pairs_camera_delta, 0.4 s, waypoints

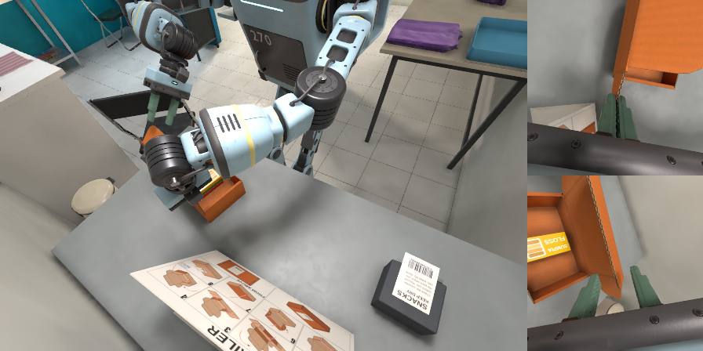R -290 -159 664, -35 90 26, -59 0 -81, 44. L -178 59 601, -6 40 91, 73 -60 32, 2. Base. Camera 700, -11 -59 -80

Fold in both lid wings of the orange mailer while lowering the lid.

R: position x=-71 y=-25 z=+43 rotation rx=+17.2 ry=+15.8 rz=-14.3 | L: position x=+0 y=+0 z=+0 rotation rx=+0.5 ry=-0.2 rz=+0.1 grip=-2 | base forward=+0 left=+0 turn_left=+0.0
